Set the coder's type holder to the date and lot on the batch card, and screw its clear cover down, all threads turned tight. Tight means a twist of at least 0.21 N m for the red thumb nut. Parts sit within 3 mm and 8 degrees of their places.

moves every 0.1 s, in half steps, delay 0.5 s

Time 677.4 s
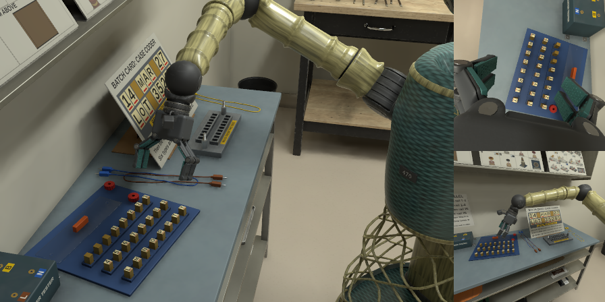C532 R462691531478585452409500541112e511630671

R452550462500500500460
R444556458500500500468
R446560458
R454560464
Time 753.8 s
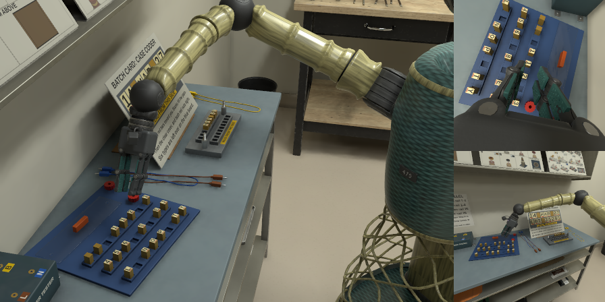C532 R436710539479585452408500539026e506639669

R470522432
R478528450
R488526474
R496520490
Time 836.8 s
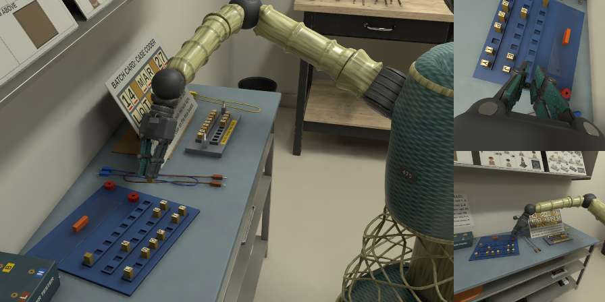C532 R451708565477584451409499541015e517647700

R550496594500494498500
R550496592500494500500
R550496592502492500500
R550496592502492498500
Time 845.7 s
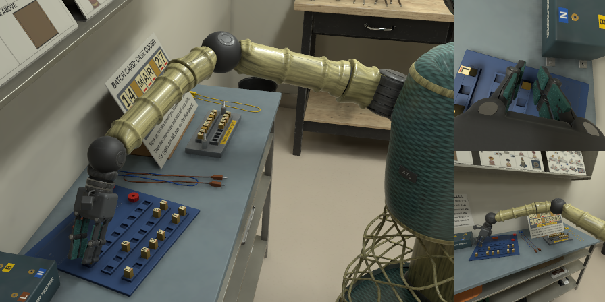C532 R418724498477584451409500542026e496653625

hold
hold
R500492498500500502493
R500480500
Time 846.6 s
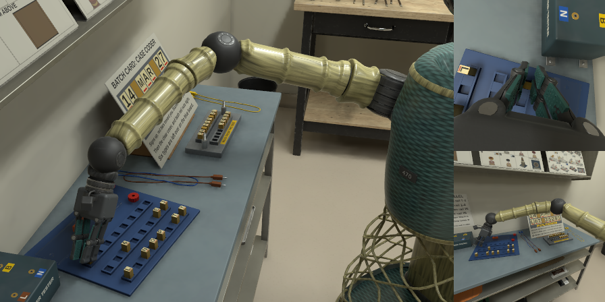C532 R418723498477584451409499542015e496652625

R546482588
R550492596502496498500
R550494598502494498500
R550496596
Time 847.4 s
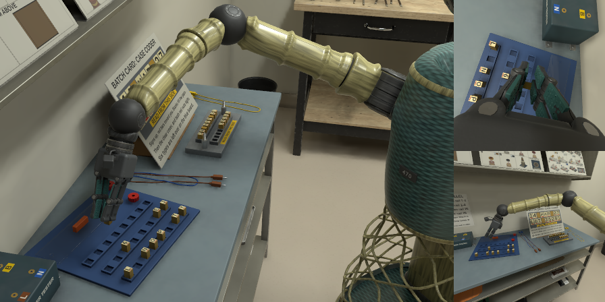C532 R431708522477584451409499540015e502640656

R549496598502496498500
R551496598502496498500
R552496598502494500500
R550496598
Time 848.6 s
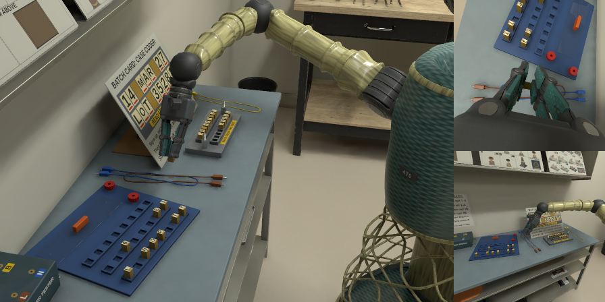C532 R464706587482584448405499532015e532664725

R552496596
R551500598502496498500
R550506596
R544518586502496498500
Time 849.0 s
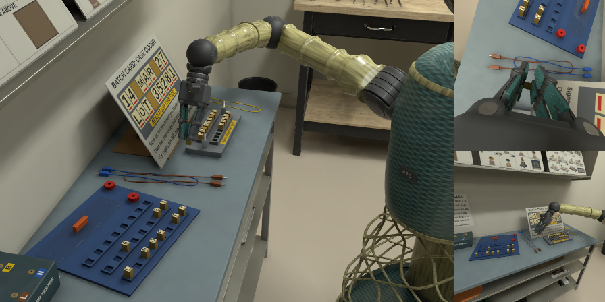C532 R475706608484584448404499529015e546687740

R538528572
R528538550
R516544528
R506538512
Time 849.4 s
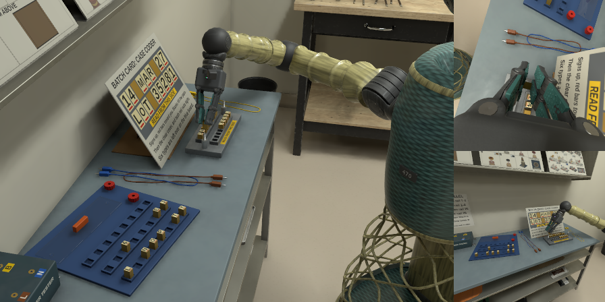C532 R487705630485584448403499526015e562713746

R502524504
R500510500
R500502500
hold
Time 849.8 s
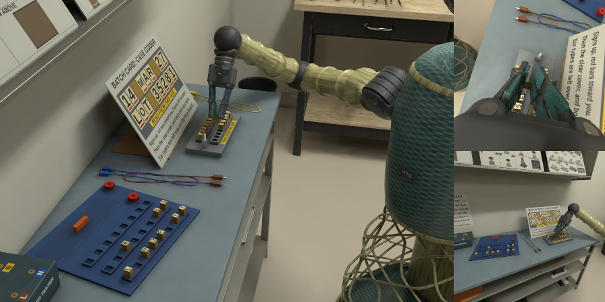C532 R494712644486584448403500525015e573728747

hold
hold
R502500498
R502504498
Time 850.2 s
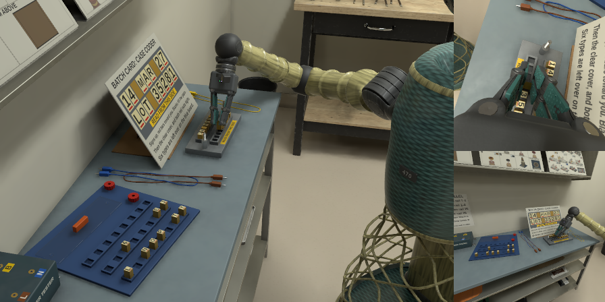C532 R494717645487584448403500525015e574729748

R502506498
R502508498
R500510498
R500510500
R500510500
R500510500
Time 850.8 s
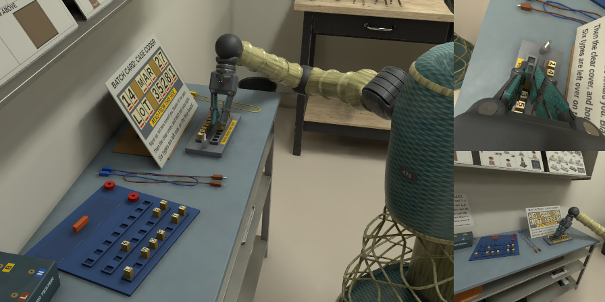C532 R494718645487584448403500525015e575730748

R500508498
hold
hold
R500500500
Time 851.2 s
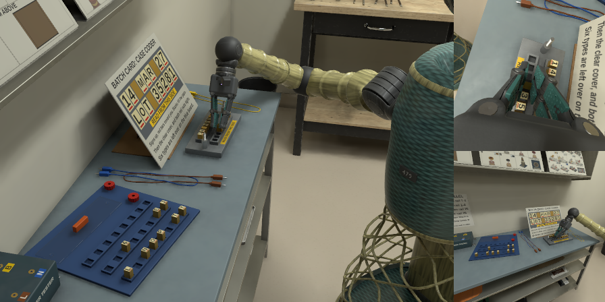C532 R494720645487584448403500525015e576731748

hold
hold
hold
hold
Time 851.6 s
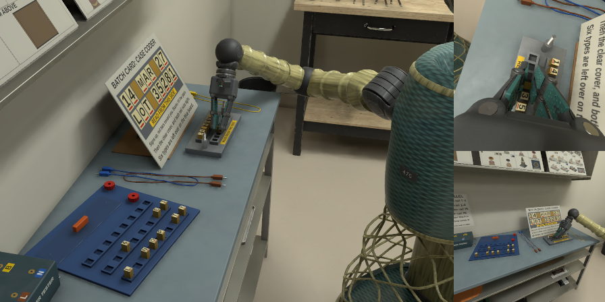C532 R494721645487585448403500525015e576731748

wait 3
R500500500500500500510
R500500500500500500508
hold
hold
R500500498
R500494498
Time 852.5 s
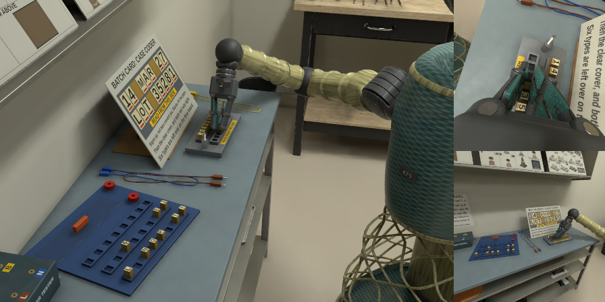C532 R494721645487584448403500525017e577731748

R500484496
R500464494
R498450488500500500503
R494452470
R488464450
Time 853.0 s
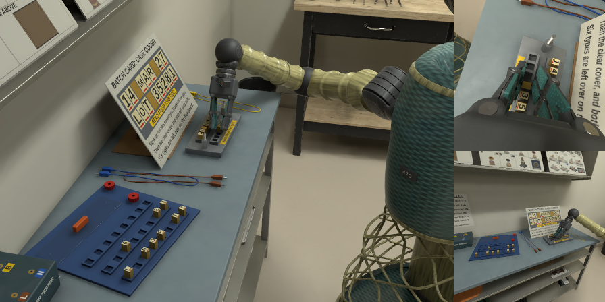C532 R494721645487584448403500525023e576731748

R482482428502502502500
R478494410500504502500
R477500402500506500500
R476500402500506500500
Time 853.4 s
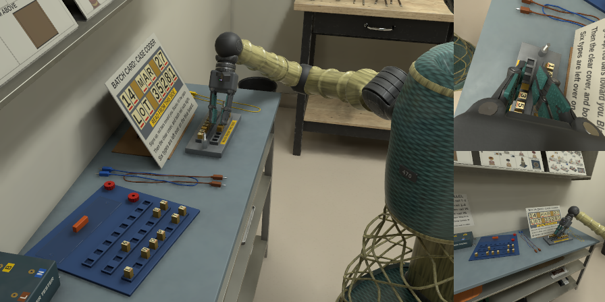C532 R494713643487584448403500525026e570724747

R477500400498506502500
R476502400498506502500
R476502400498506502500
R476502398498506502500
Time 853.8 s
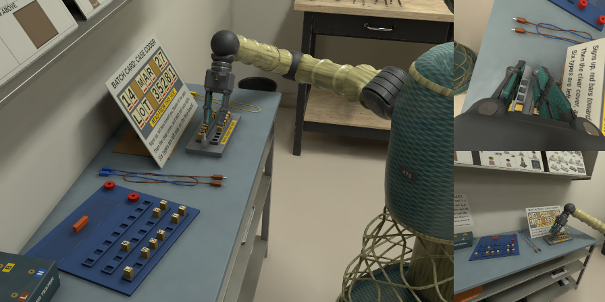C532 R489710626486585449404500527026e557706745

R476502400498506502500
R474500400498506502500
R474502398498506502500
R476502400498506500500
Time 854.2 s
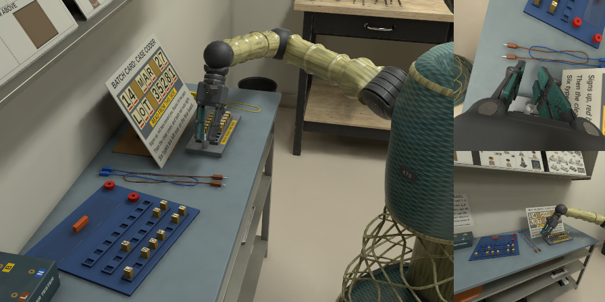C532 R484710604484585450405500531026e542681737

R476502400498506500500
R476502400498506502500
R477502398500506502500
R476502400500506502500
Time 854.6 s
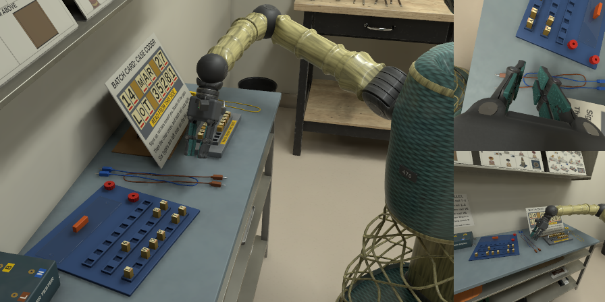C532 R478710582481585451406499535026e529657720

R476508404498504502500
R478516414
R484524432
R490528452
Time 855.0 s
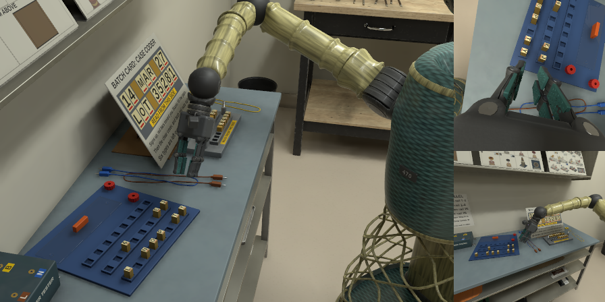C532 R472711560479585452408500539026e518641698

R494524474
R498520490
hold
R500502500
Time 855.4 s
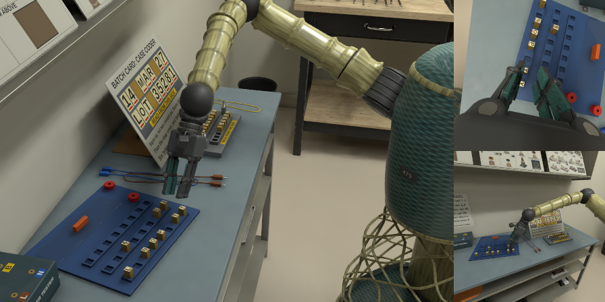C532 R467713540478585452409499542026e510635678

hold
hold
hold
R502508500
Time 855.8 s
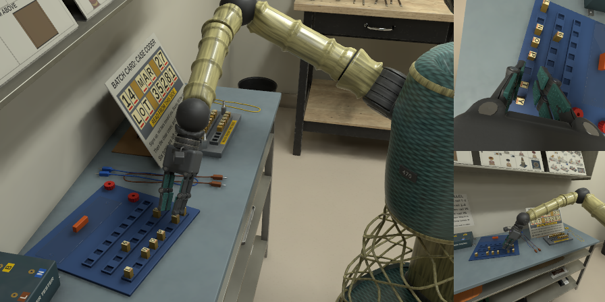C532 R466719535477585452409499542026e508636674

R502516500
R502522498500500498500
R502522498
R502516500
R502508500
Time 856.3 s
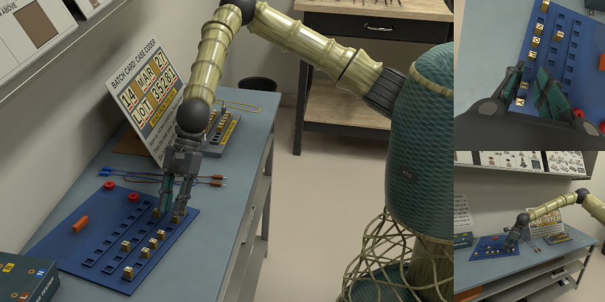C532 R466719535477584452409499542026e508636674

hold
hold
R500500500500500500483
hold
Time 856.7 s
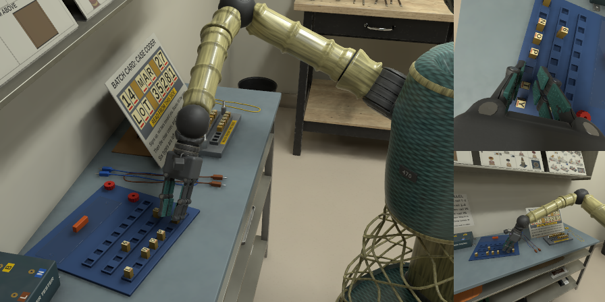C532 R466724535478585452409500542026e507638673

hold
hold
R502498498
R502492498500500500493
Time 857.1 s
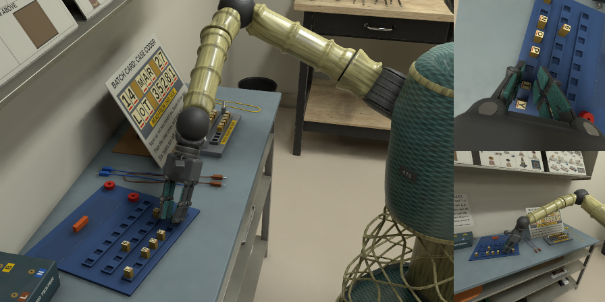C532 R466724535478585452409500542026e507638673

R502482500
R502464502
R502450508
R506446524
R512448544
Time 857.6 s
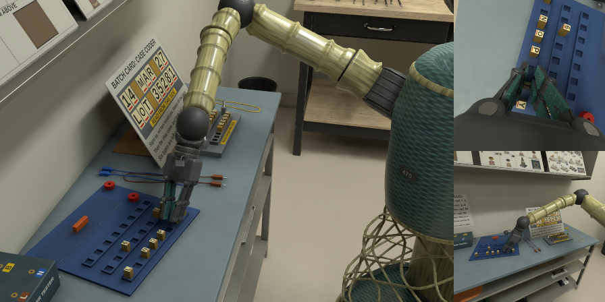C532 R466724535478585452409500542015e507638673

R518462568500498500500
R522480586500496500500
R524490596500494500500
R526494600502494500500
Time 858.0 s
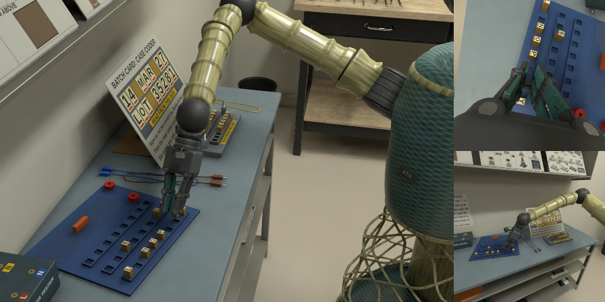C532 R467716537478585451409500542015e510635678

R528496600502494498500
R527494602502494498500
R525494602502494498500
R525496602502494500500
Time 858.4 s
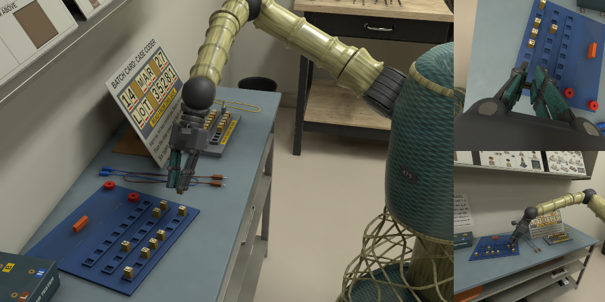C532 R471709553478584450408500540015e518641697

R525496600502494500500
R525496600502494498500
R525494602502494498500
R525494602502494500500
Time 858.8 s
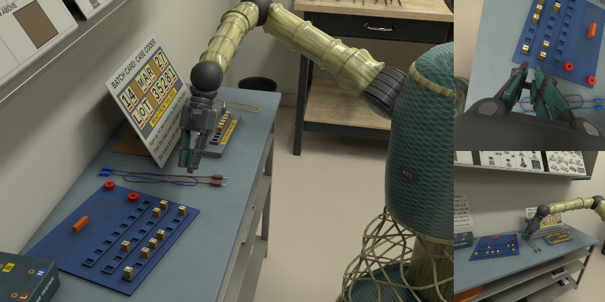C532 R477707575480584450407500536015e529656720

R525496600502494500500
R526498598502494498500
R525502598502494498500e560604524
R523506598502494498500
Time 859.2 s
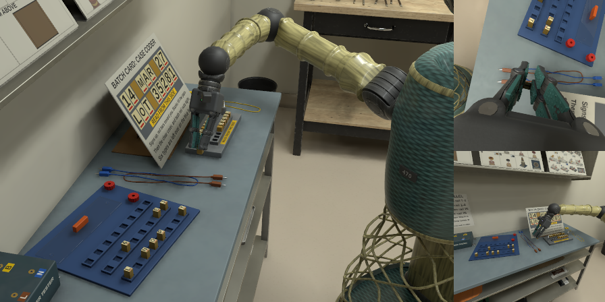C532 R482706598483584449405500532015e542679737

R522516588
R518528572502498500500
R512538548
R508544526
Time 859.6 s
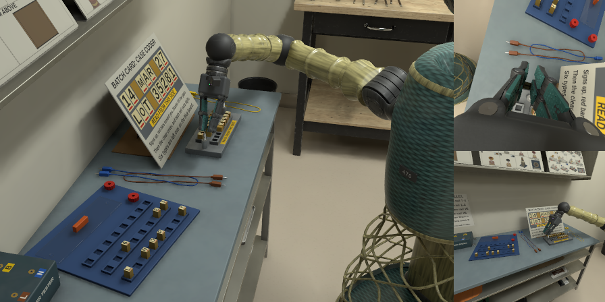C532 R488706620485584448404500527015e556706745

R502534510
R500522502
hold
hold
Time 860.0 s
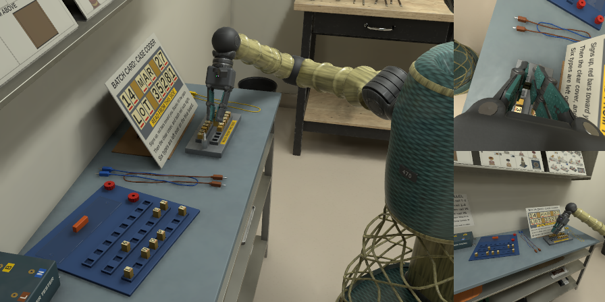C532 R492710638486584447403500525015e568724747

hold
R502500498
hold
hold
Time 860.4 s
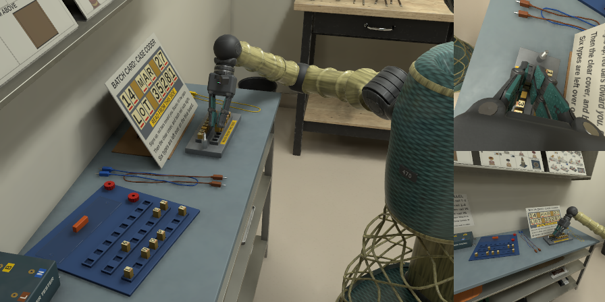C532 R493717640486584448403500525015e571727747

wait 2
R500502498500498498500
R500506496
R500508498
R502510500
R502510500
R500510498
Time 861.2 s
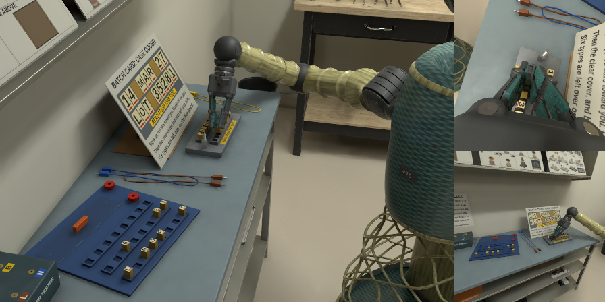C532 R493717640487584448403500525015e571727747

R500508498
R502506498
R502504498
hold
